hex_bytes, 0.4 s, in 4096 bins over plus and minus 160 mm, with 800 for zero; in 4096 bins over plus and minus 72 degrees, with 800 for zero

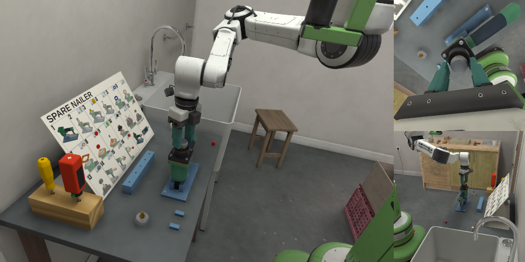R 6 441 655, 1 100 0, 64 -1 77, 45. Base. Camera 657, 6 52 85, 99 -11 0

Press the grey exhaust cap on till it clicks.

80480177780D804800D99800800800
